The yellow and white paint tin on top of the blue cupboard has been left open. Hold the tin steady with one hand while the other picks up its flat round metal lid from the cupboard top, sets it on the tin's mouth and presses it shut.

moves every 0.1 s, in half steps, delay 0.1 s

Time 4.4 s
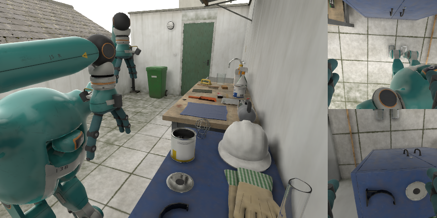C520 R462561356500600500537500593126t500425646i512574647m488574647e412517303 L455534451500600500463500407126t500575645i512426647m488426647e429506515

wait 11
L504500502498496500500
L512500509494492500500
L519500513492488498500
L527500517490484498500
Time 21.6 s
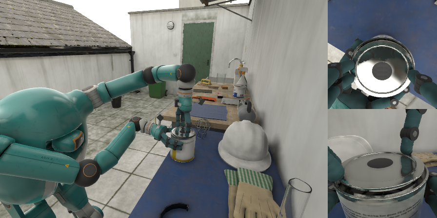C520 R521594415591512461461500408099t500440645i512556647m488557647e432605375 L522582417501600500517500401079t500546645i512450647m488450646e484535478

L502526498
L504530498502500502500
L504532500
L506538500
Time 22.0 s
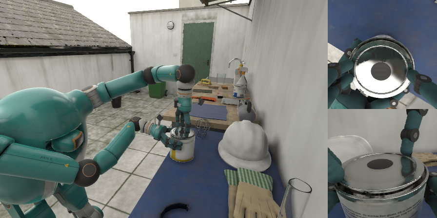C520 R521594415591512461461500408099t500440645i512556647m488557647e432605375 L522583416501600501517500401079t500545645i512449646m488448646e484535478

L506542500
L508546502
L508552502
R506504500 L506504500500500502500
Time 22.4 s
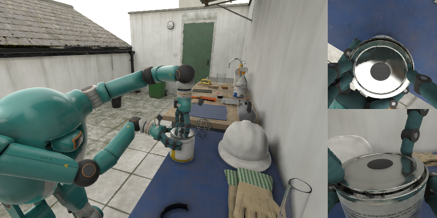C520 R520594415591512461461500408099t500440645i512556647m488557647e432605375 L521583416501600500517500401080t500545644i512448646m488447645e484535478

L508504500500500500500
L506506498
hold
hold
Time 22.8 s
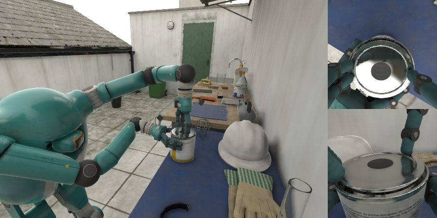C520 R521594415591511461461500408099t500441645i512556647m488557647e432605375 L522582416501600500517500401079t500545645i512449646m488448646e484535478

hold
L502502498
L502498498
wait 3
L500496498t500492500i500508500m500508500
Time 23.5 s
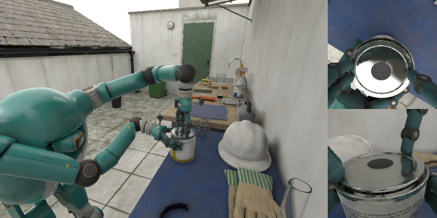C520 R521594415591511461461500408099t500441645i512556647m488557647e432605375 L522582416501600501517500401079t500545645i512449646m488448646e484535478

Rt500513501i500491500m500490501 Lt500497500i500503500m500503500
Rt500504501i500497501m500497501 L500494498t500501500i500499500m500499500
R498504500t500499500i500501500m500501500 L500490498t500502500i500497500m500497500
R496504500t500498500i500502500m500502500 L500488498t500507500i500495500m500495500
R494502502t500497500i500503500m500503500 L500484500t500516500i500487500m500488500
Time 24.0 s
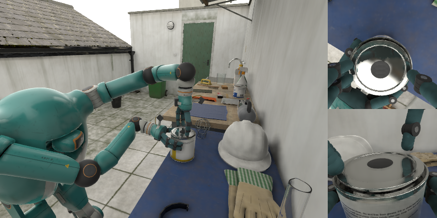C520 R521594415591512461461500408102t500439645i512558647m488558647e432605375 L522581416501600500517500401082t500546645i512448647m488447646e484535478

R486498505t500497500i500504500m500504500 L500468500i500491500m500492500
R473496513t500489500i500512500m500511500 L500452500t500510500i500495500m500496500
R449494522t500488500i500513500m500514500 L500444500
R428492531i500511500m500511500e485514513 L500446500
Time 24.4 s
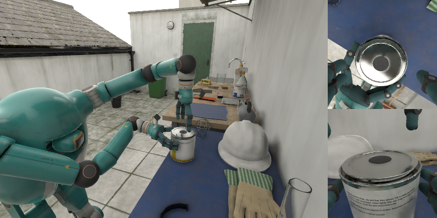C520 R516594417591512461461500408118t500431645i512566647m488566647e431606375 L522572416501600500517500401105t500561645i512439647m488439646e483532477

R427488531e487510515 L500452500
R439486525e489506516 L500460500e491472488
R457490518 L500472500e490476492
R473492511 L500482500e492480494
